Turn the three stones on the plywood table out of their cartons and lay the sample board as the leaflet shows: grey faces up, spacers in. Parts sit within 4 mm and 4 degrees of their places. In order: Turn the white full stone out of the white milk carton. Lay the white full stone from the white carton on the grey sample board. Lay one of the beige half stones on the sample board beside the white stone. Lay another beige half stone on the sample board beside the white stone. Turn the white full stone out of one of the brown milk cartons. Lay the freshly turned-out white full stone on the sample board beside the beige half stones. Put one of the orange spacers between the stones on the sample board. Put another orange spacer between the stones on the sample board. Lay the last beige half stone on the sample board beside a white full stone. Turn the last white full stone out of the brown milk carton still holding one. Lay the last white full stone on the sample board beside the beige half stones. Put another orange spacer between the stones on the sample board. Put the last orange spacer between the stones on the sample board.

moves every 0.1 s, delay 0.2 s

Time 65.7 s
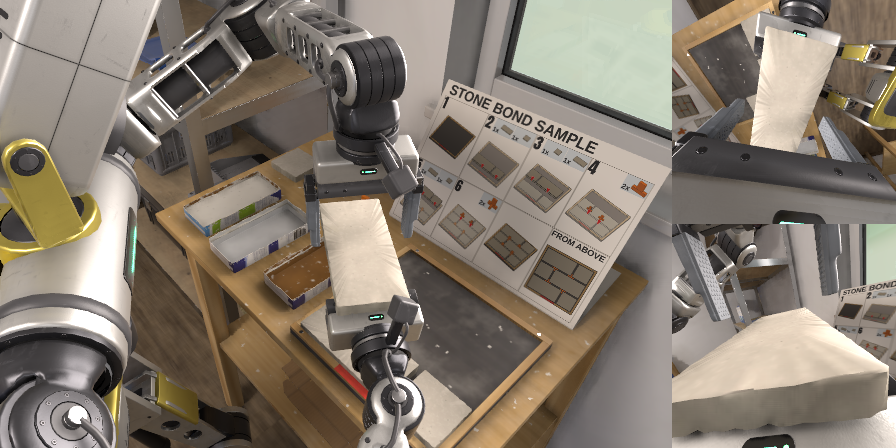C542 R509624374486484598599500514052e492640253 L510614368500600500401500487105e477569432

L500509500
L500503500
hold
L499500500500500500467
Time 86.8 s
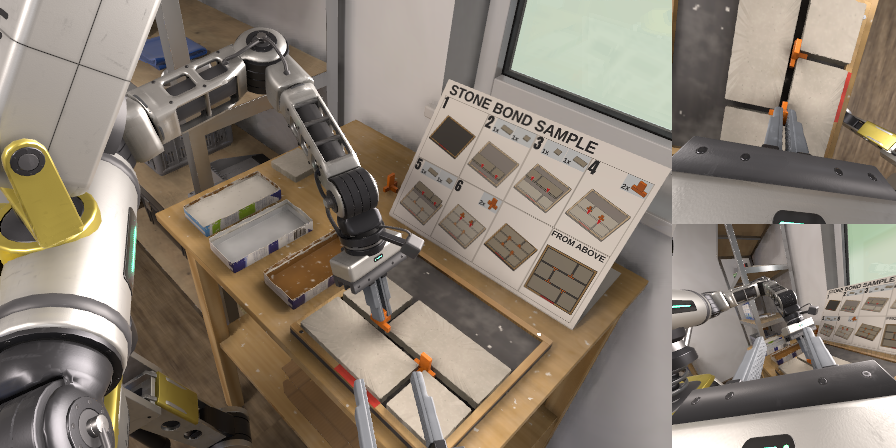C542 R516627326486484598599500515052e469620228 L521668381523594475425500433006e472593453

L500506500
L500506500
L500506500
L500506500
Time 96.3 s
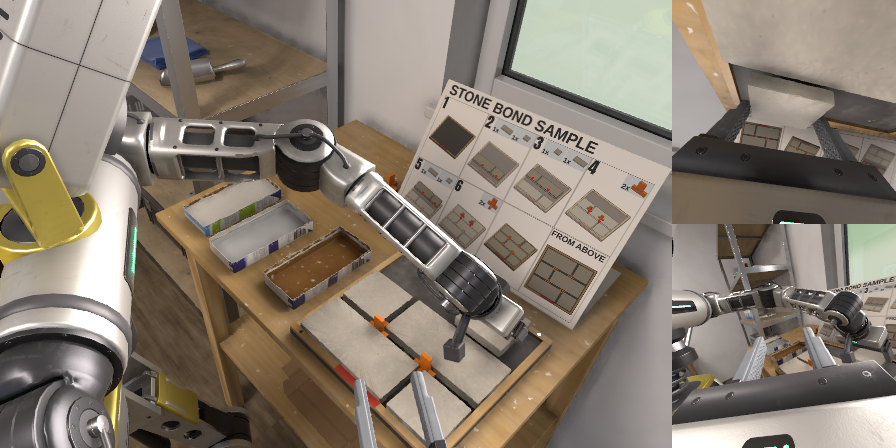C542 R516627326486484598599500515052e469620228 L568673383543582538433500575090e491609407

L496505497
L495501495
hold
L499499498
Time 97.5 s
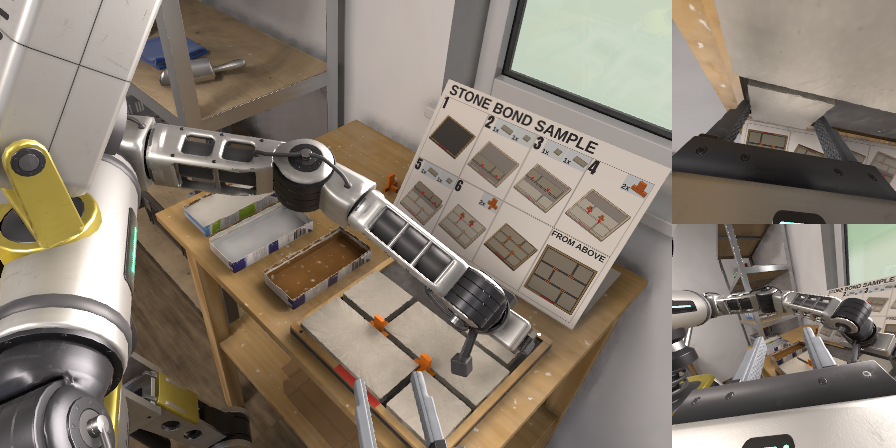C542 R516627326486484598599500515052e469620228 L571676380543582538433500575090e491612400

hold
L503500501500501500514
L502500501500501500509
L500501500
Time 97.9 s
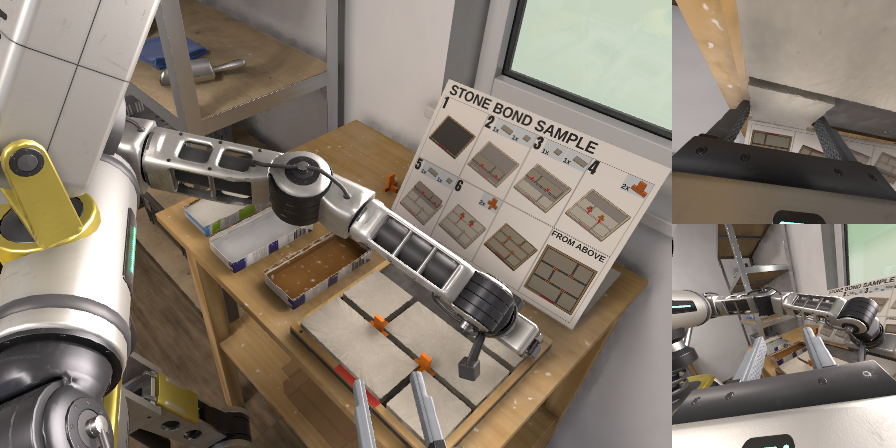C542 R516627326486484598599500515052e469620228 L573676378543582538433500574095e490614395

hold
hold
hold
hold
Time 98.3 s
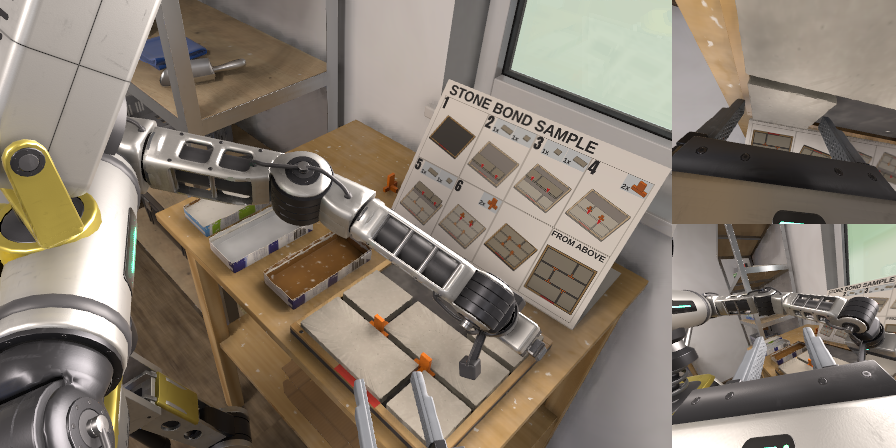C542 R516627326486484598599500515052e469620228 L573676379543582538434500575104e490614395

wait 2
L500491500
L499482501
L495481505500500501500
L488484511499500502500
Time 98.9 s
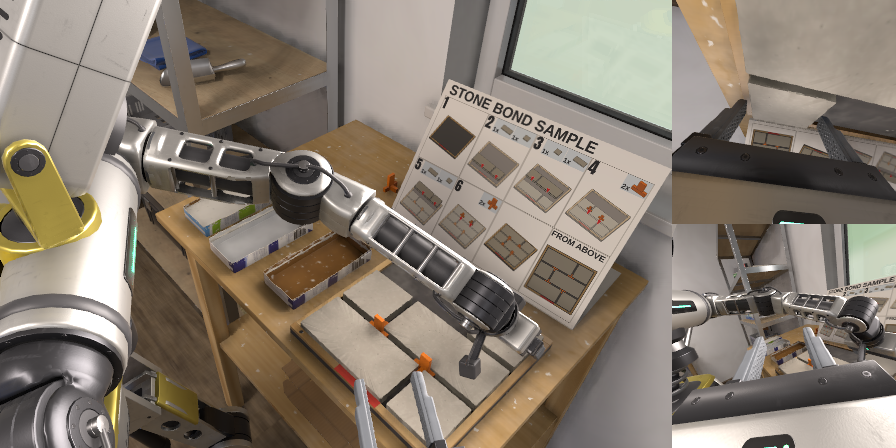C542 R516627326486484598599500515052e469620228 L573674379543582538434500575099e491612397

L477490521497500505500
L467495529496501507511
L460497535496501508500
L456496538495501510500
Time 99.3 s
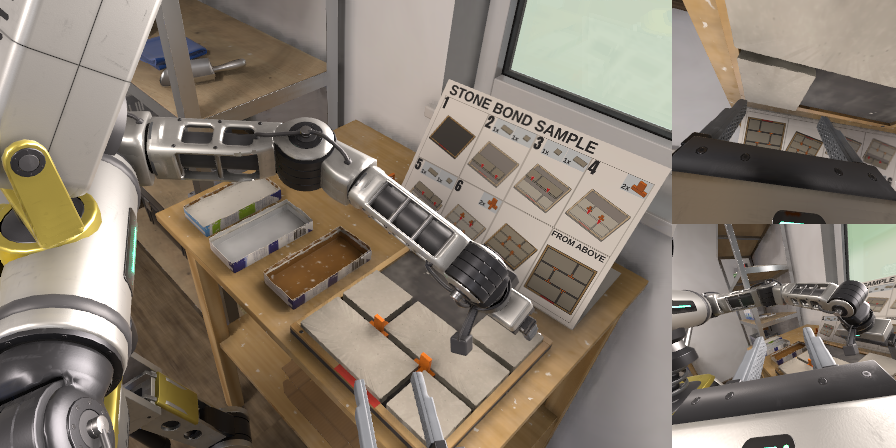C542 R516627326486484598599500515052e469620228 L566668385539585535434499575099e491605415

L454497540494501511500
L453498540494501511500
L453499540494501512500
L453500540493500513500
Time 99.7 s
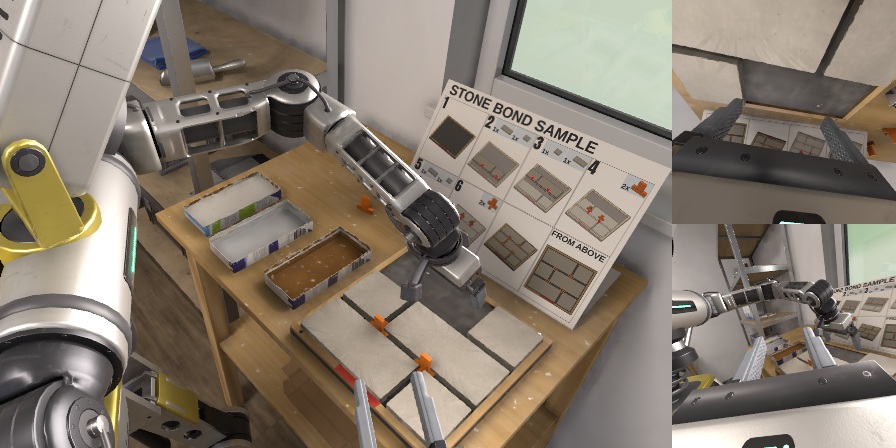C542 R516627326486484598599500515052e469620228 L549666400529591529436496577110e485601435

L453501540491499514500
L453502541491499515500
L452503540491499516500
L452503540490499516500
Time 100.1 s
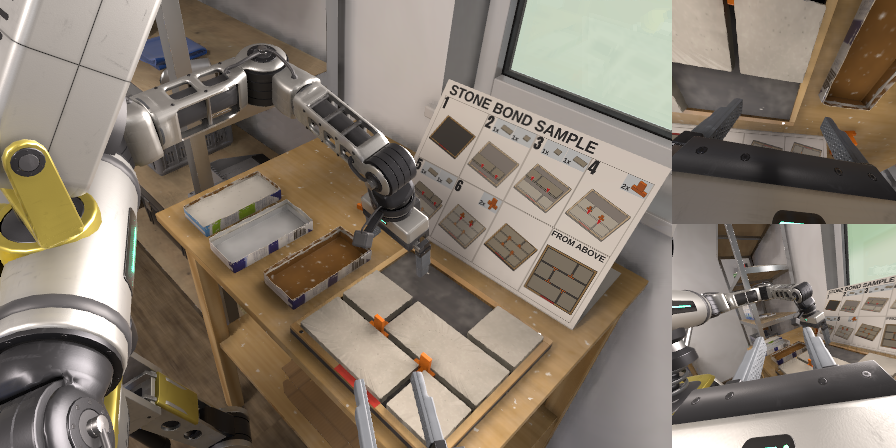C542 R516627326486484598599500515052e469620228 L525666419510598516437494578110e465600461

L452503540489499517500
L452503539489498517500
L452503539488498517500
L452502538487498516500
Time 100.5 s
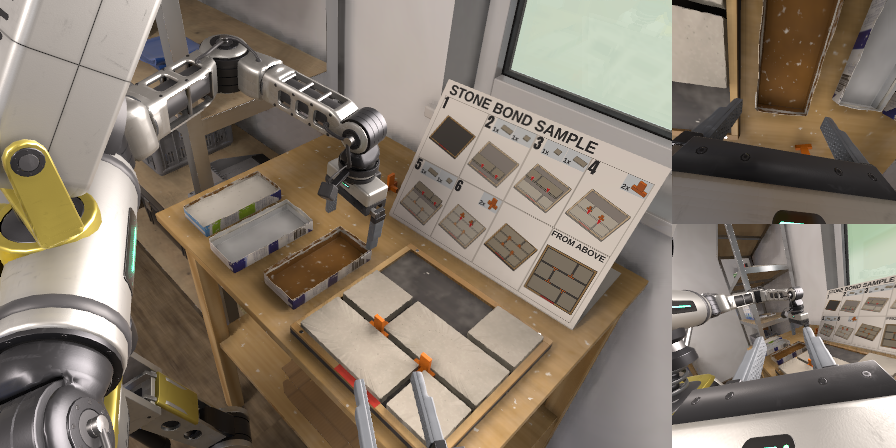C542 R516627326486484598599500515052e469620228 L507667434489599503438491578110e451602470

L452501537487498516500
L451500537486498516500
L451500536485498515500
L450499534484497515500
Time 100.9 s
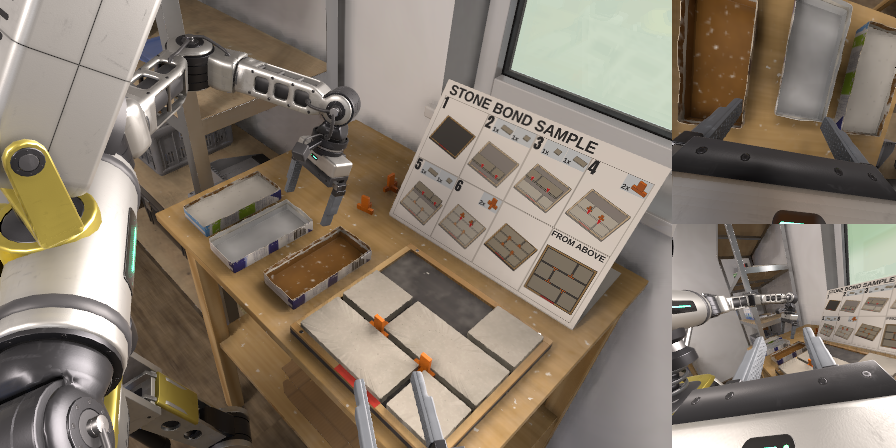C542 R516627326486484598599500515052e469620228 L483667453464591480438492578110e431605477

L450498532484497514500
L451497531484497513500
L462502523489498509500
L479510510496499504500e495500501
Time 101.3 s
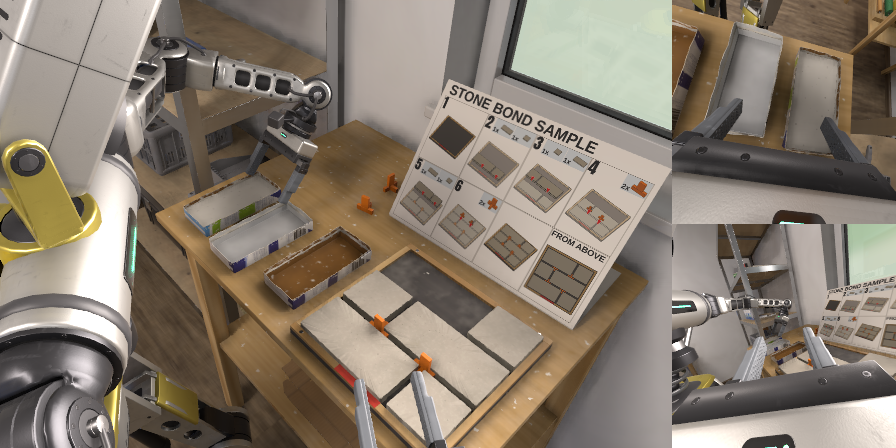C542 R516627326486484598599500515052e469620228 L463667466449576460436498577110e422606478

L491510503500500502500e499498500
hold
hold
hold
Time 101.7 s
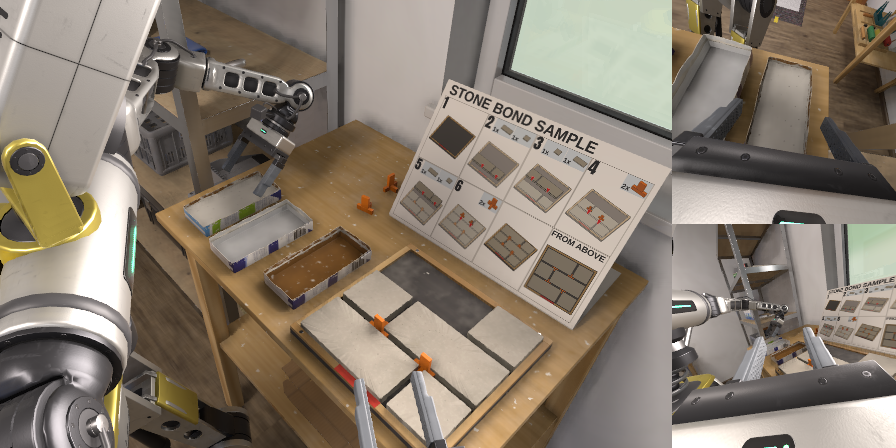C542 R516627326486484598599500514052e469620228 L452669472444567451434500575110e418606478

hold
L501511499
L501521499
L500524500
L500522501
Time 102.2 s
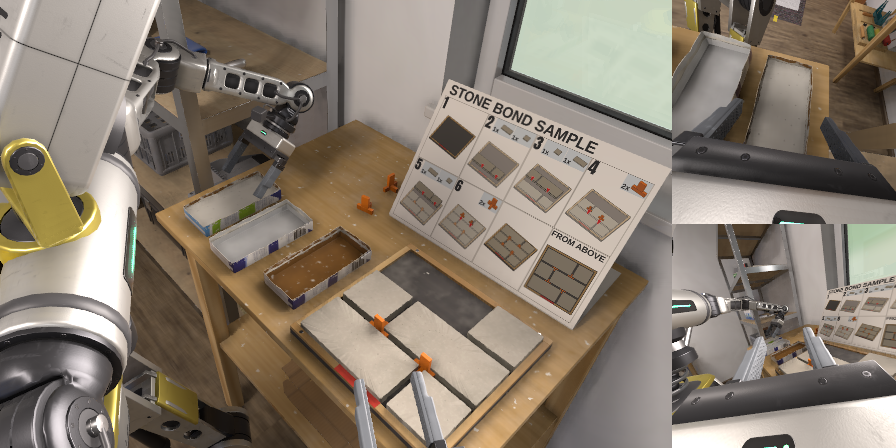C542 R516627326486484598599500515052e469620228 L452673472444567452435500576110e420607478

L500513500
L500504500
hold
L500500500500500500469
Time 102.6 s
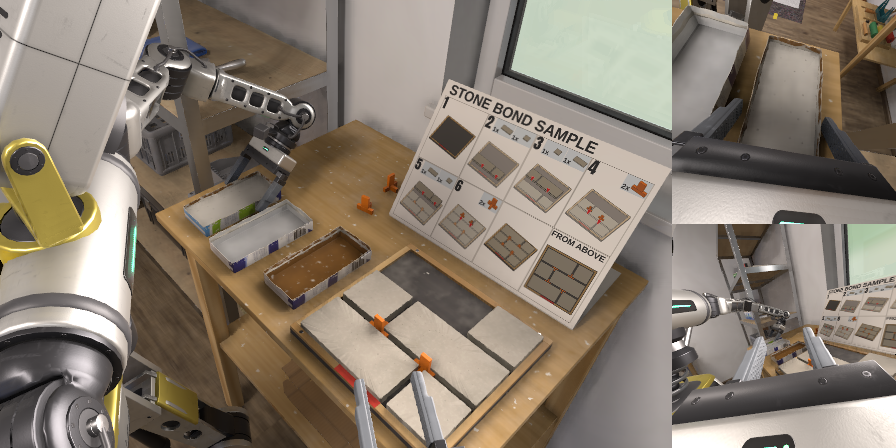C542 R516627326486484598599500515052e469620228 L452680472444567452434500576110e423609478

hold
hold
hold
hold
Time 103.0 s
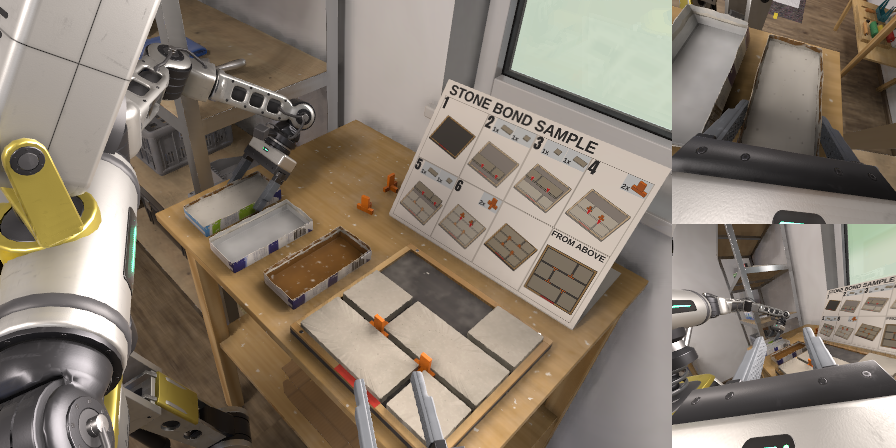C542 R516627326486484598599500515052e469620228 L452680472444567452434499576093e423609478

hold
R501493513502495495500 L500486500
R502486529505490488500 L502471497500499501500
R503480542507487480500 L510464485502495506500
R503477550508486474500 L519463471504491512500
R502478551507490468500e548516548 L526464460505487517500
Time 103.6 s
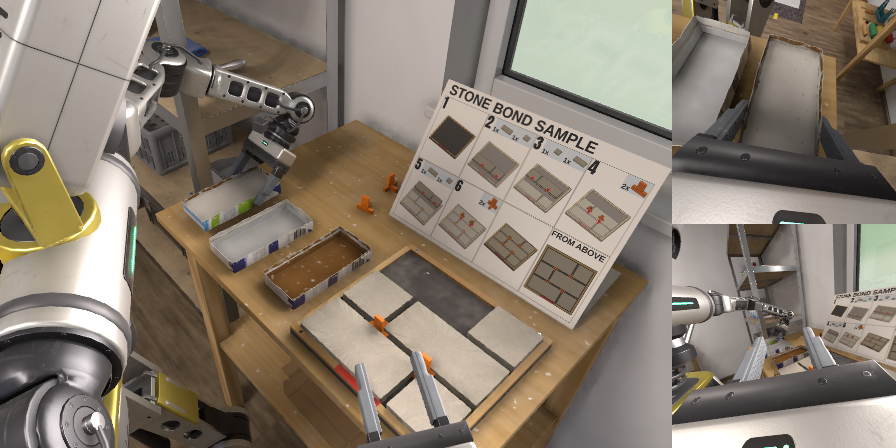C542 R516624333477482596597491522052e475627233 L452674472444567452434499575093e420608478

R502481547505495463500e525502523 L529466454506485519500e528493497
R501485541505500461500e531496535 L530467452507484520500e531491495
R502489538505502461500e526496532 L531467451507484520500e532492494
R503493537506504461500e520496526 L532467451506484520500e531493492
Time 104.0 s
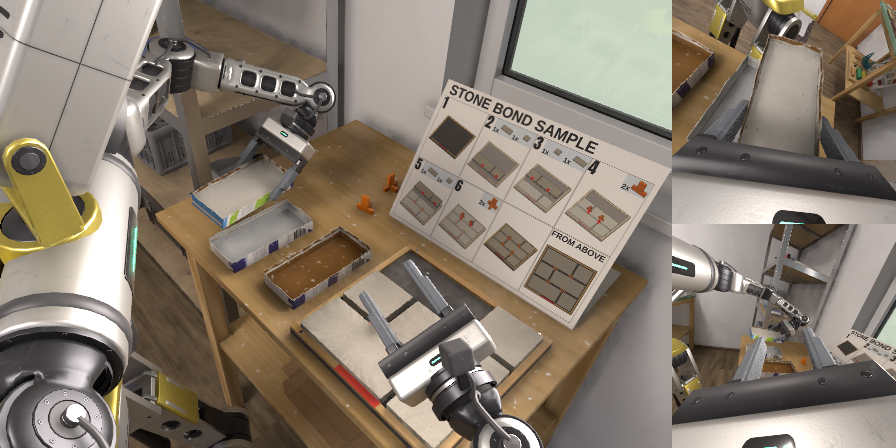C542 R517614354455489589577445532052e494636253 L463659455439558446424477561093e428605478

R502495536508505461500e515496524 L532466451506483520500e531492490
R501498535511504462500e511500523 L533466450507483520500
R502501535512504462500 L534467451507484520500
R502503535514505463500 L534467451507484520500
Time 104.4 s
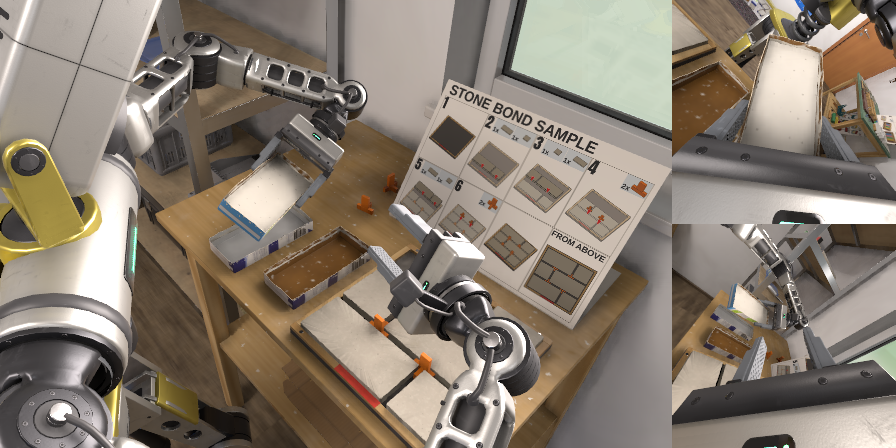C542 R517610372457507590533408523052e504634266 L477644434438546437423448537093e441602474

R501504534514504465500 L534467450506483520500
R501505528512503470500 L533468451506483519500e527486483
R501504521509503478500 L532469454506484518500e523484483
R501502511505502488500 L528474461505487515500e520488484
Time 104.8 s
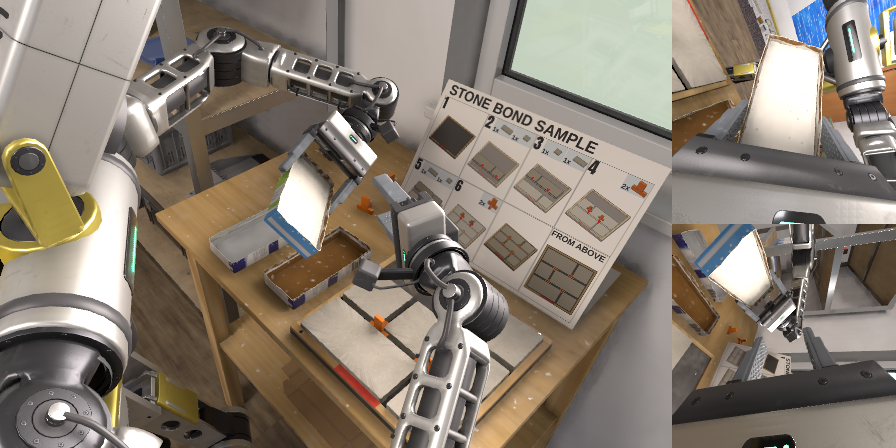C542 R518611387467509594478402502052e507637278 L491630412442535426437423512093e454598468

L521481471504490512500
L512489485502494507500
hold
L501499500
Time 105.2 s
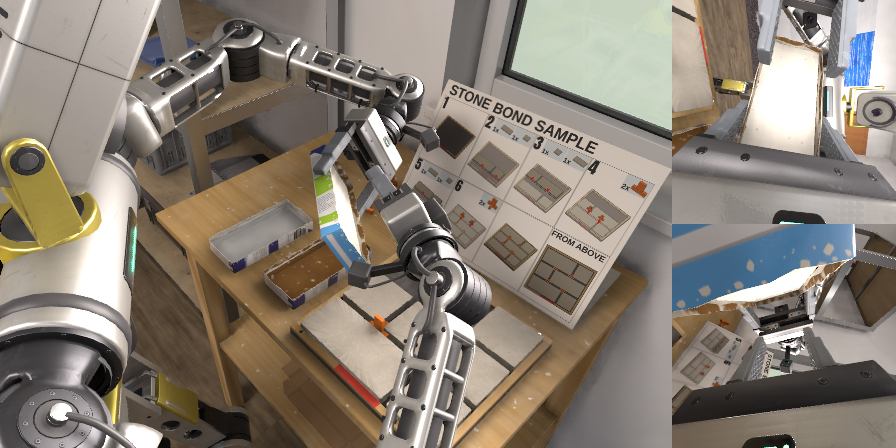C542 R518612393471507595458410494052e506640282 L503619396449530419456410494093e463592462

hold
R499501500500500501500
R496503501500500504500 L500499500498500504500
R493506502499500508500 L500499500497500509500
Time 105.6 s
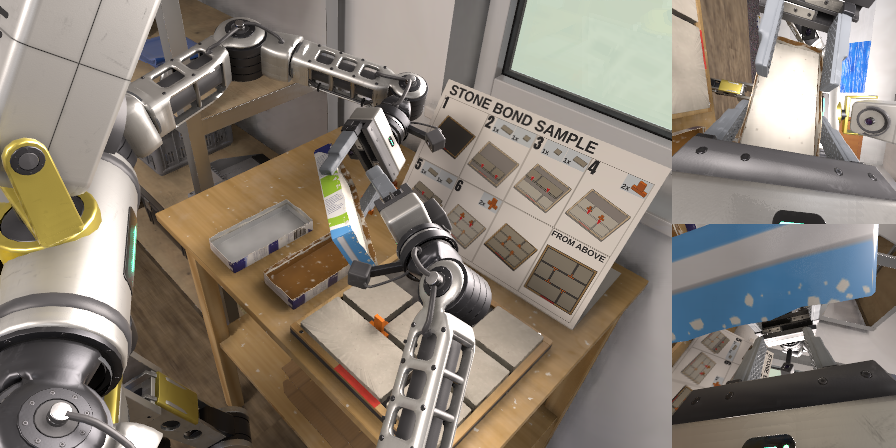C542 R518612393471507596458409494052e506640282 L504618395451529418458409493093e463592461

R490510502498500515500 L500499500497500515500
R488511503497500521500 L500499500497500520500
R489510503497500525500 L500499499496500525500
R492509502497500528500 L500499499496500528500e506513495
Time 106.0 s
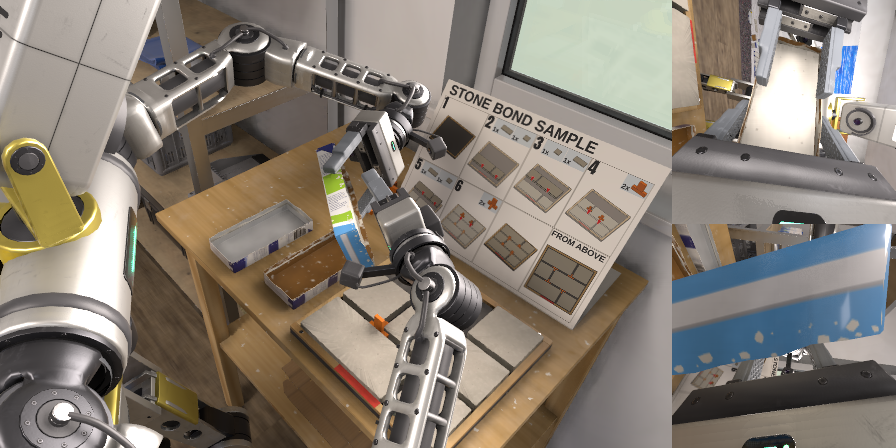C542 R515615394471505595471405496052e505642281 L504618395447520417471405496093e465594460

R495508500496500530500 L500499500495500530500
R497508500496500530500 L500498500495500530500
R498507500496500530500e496503495 L499499500495500531500
R497507499496500531500 L499499500495500531500
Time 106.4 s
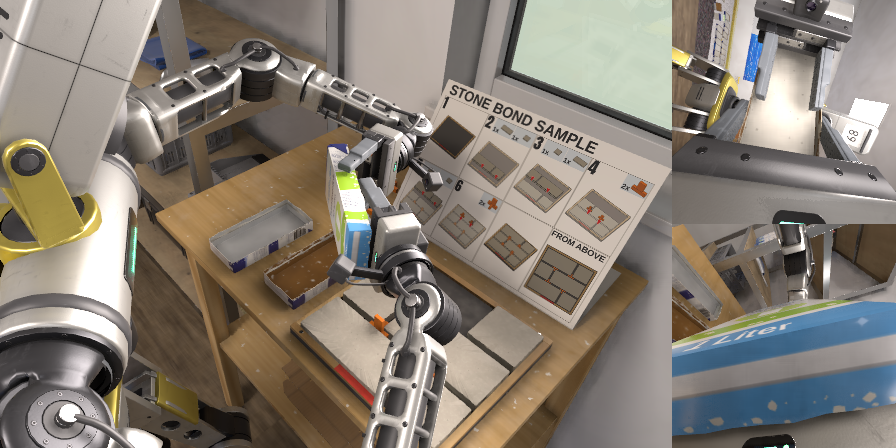C542 R512619395470498595512401502052e502646280 L504618394445492417512401502093e468600458

R496506499496500531500 L500499500496500531500e494510505
R495506500496499531500 L501499500496499531500
R495505499496500531500 L501498499496499531500e486516511
R494505499495500531500 L501499500495500531500
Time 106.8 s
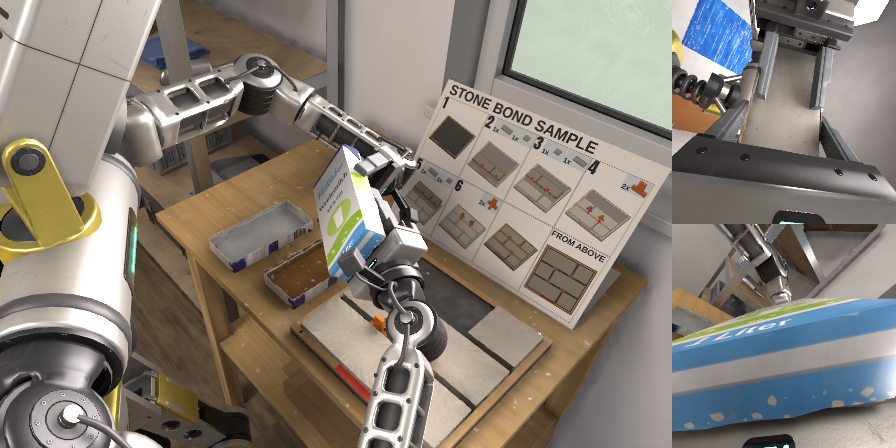C542 R510622395473490596557418508052e500648277 L504618395456462419557418508093e467607459

R493503499496500530500 L500499500495500530500
R493502499496500528500 L500500500496500529500e486500510
R493502499496500526500 L500500500497500527500
R494501499497500524500 L501500500497500524500
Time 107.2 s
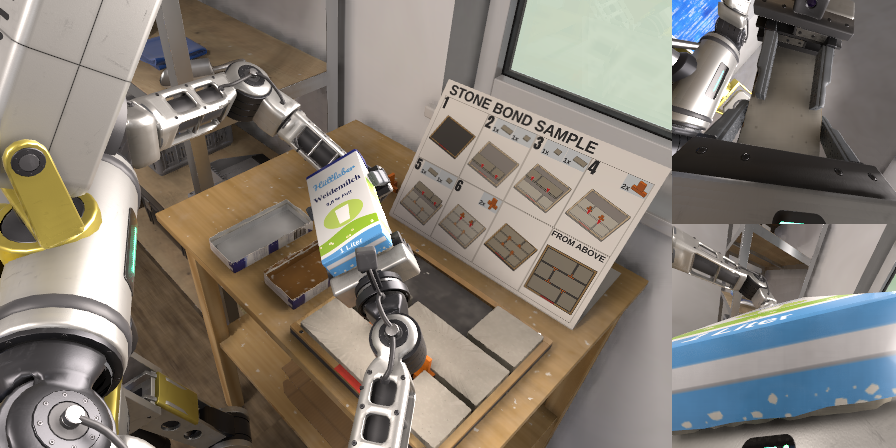C542 R508624394479486597588454513052e498648274 L504617394480440422588454513093e460612464

R495500500498500521500 L501500500497500520500
R496499500498500516500 L500500500498500516500
R498500499499500509500 L500499500499500510500
R499502500500500504500 L500496500500500504500
